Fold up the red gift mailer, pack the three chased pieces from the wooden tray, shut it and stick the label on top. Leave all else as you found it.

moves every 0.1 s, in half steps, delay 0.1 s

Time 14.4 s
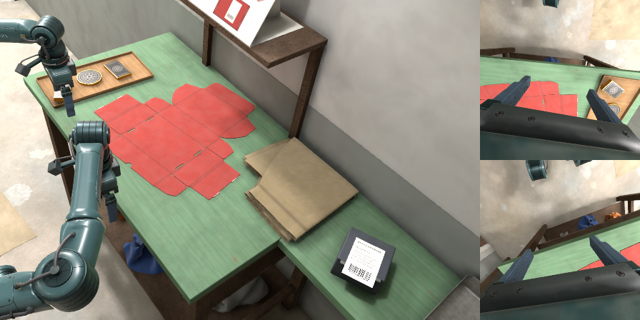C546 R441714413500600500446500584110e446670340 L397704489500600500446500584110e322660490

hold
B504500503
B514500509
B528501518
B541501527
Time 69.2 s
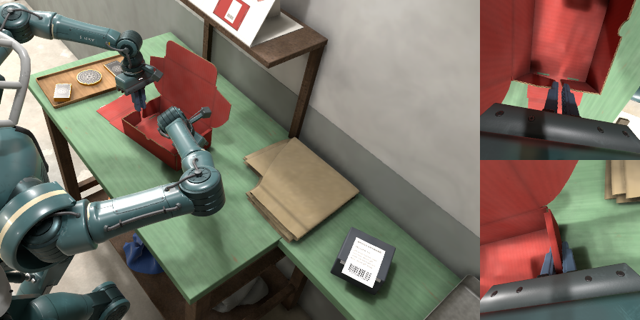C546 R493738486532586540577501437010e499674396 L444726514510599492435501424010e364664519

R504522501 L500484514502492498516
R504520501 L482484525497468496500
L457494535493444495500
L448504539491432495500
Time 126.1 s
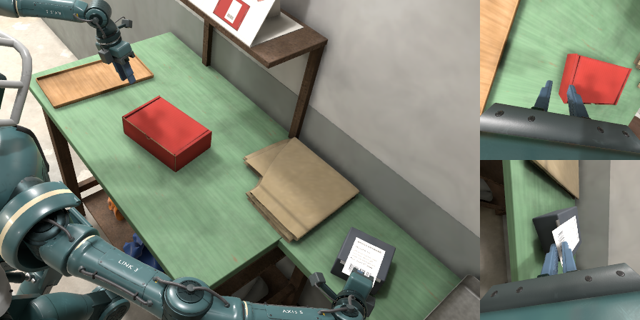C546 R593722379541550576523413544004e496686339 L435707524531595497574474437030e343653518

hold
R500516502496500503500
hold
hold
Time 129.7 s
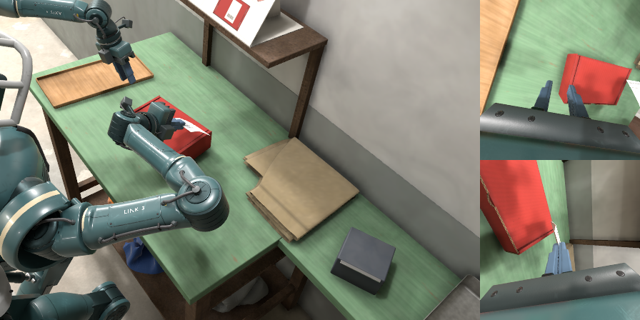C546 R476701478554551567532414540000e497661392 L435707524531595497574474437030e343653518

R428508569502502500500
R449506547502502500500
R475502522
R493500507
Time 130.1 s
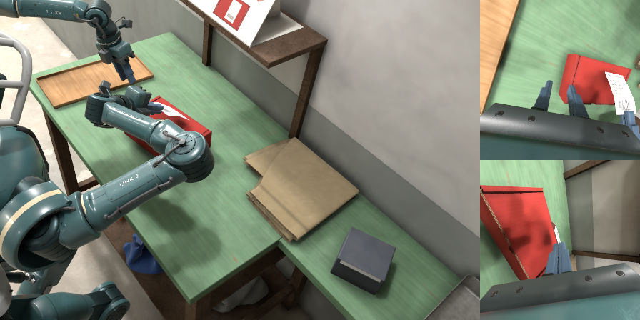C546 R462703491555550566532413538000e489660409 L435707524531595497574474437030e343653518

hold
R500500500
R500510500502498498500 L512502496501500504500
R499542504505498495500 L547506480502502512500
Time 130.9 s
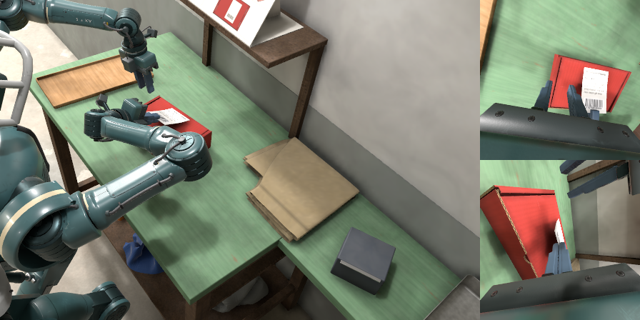C546 R461715491556546569529411535000e489668414 L454710516514599499576488436030e371652511

R490526487 L589538451503500520500
R495514493 L583548450503500518500
L570554456502500514500
L541548475501500506500
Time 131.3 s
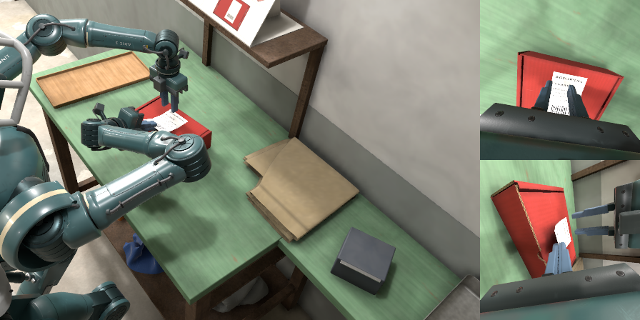C546 R459719489556546569529411535000e489670415 L471720505500600500577500436030e396662497

R500500500 L513534494
L500520502
L498512502
L498514502
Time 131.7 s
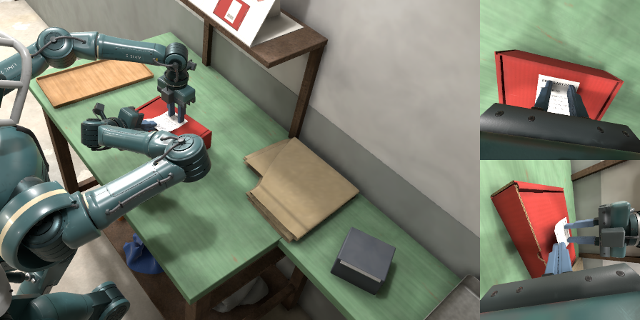C546 R459719489556546569529411535000e489670415 L473724504501600500577500436030e398665496

hold
R500500500500500500500
hold
R500500500500500500511
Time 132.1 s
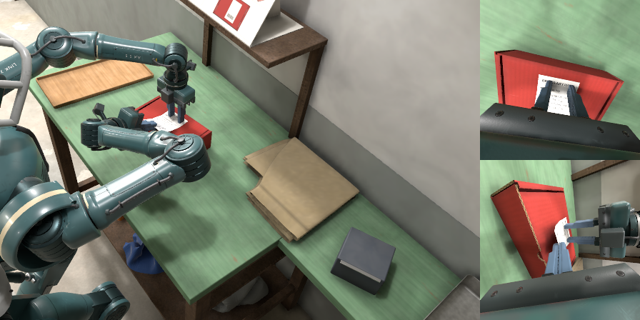C546 R459719489556545569528411536000e489670415 L473724504501600501577500436030e398664496

R500498500
R495496493
R482496477e496490503
R479490461495500505540
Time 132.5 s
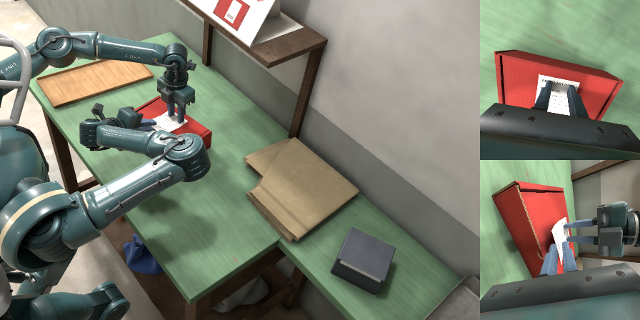C546 R457718487556545569528411536011e489669415 L473724504501600501577500436030e397664496

R508466450480502515540
R546448444467504524540 L498508500
R571452440468502526540 L496492499
R583468438473500523532 L490478489
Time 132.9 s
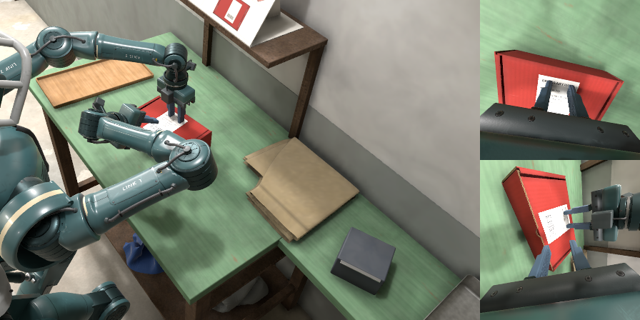C546 R466709474547567557542426552051e496663398 L472723504500600500577500436030e397664496

R591476434479500518500 L475480470
R591480434480500515500 L465496459e468460515
R591482436478502516500 L475518472e480480511
R580482444482502515500 L490526487
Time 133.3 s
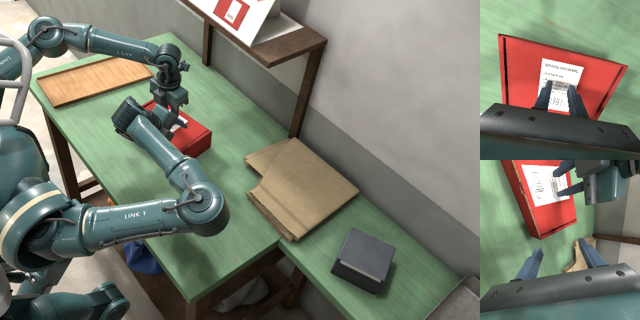C546 R483705462540578548550438560070e501666372 L467722498501600501577500436030e392658499

R547490468489500508500 L498520498
R514498490 L498502500
L496490499
L488478488
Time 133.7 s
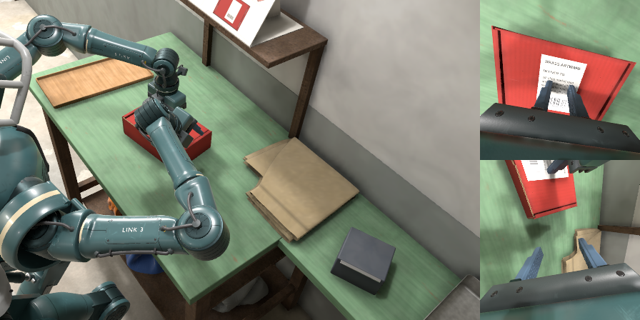C546 R489704457536582544552443563070e501667366 L467724497500600500577500436030e392658499

L472482464
L459498450
R500500500 L470518464
L490526487
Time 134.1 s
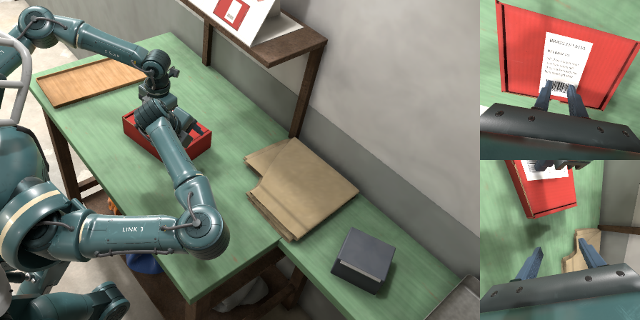C546 R488704457537582544552442563070e501667366 L460722490501600501577500436030e387653501

L498520498
L494496503500500500530
L478460516500500498500
L457430533499500492500
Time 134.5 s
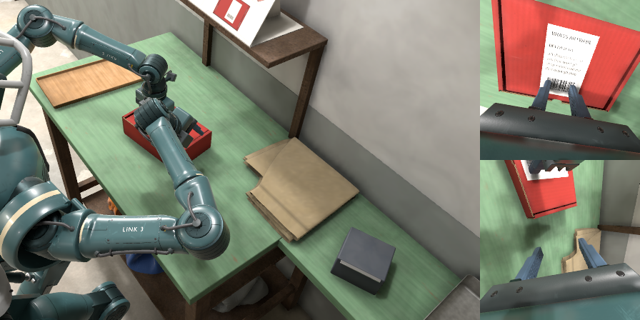C546 R489704457537582544552442563070e501667366 L458721491501600501577500436044e385652502

L431432550498500488500
L413452563499500484500
L408462570499500484500
L406464570499500484500e370492536
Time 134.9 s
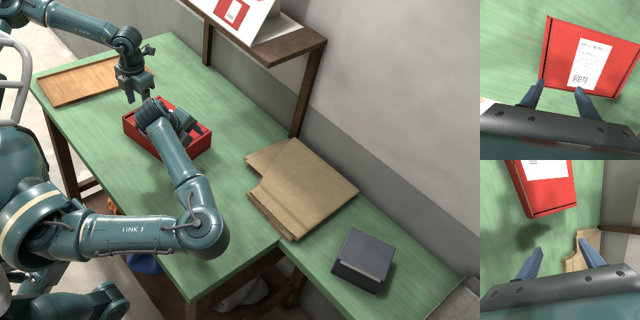C546 R489704457537582544552442563070e501667366 L442709503512599500577491436060e361647512

L406464570499500484500e370502525
L419468560500500486500e387512516
Re498494498 L453482534e437512508
L486494512500500498500e480504503
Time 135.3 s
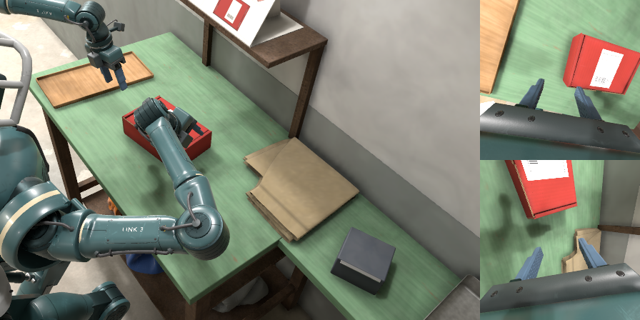C546 R488704457537582544552442563070e501667366 L426703515522597500575483437060e338648516

L502500500
hold
hold
hold
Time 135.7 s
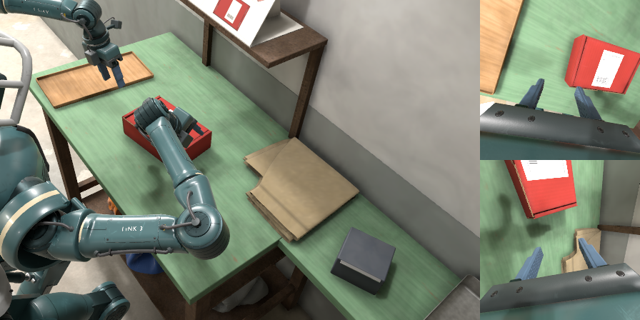C546 R489704457537582544552442563070e501666366 L426703515522597500575483436060e338648516

hold
hold
hold
hold
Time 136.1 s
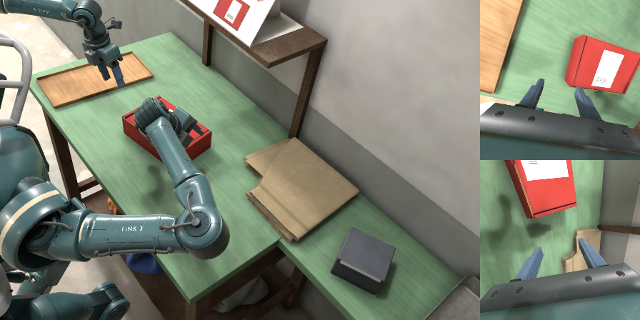C546 R489704457537582544552442563070e501666366 L426703515522597500575483437060e339648516

hold
hold
hold
hold
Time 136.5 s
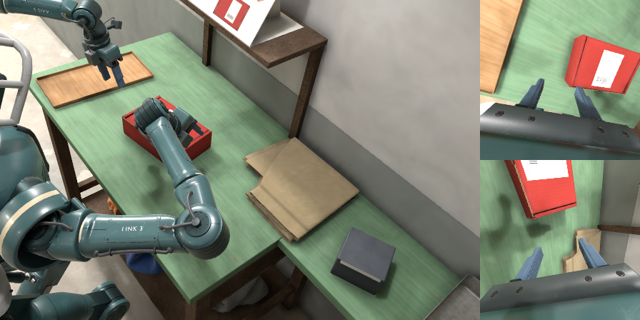C546 R489704457537582544552442563070e501666366 L426703515522597500575483437060e339648516

done
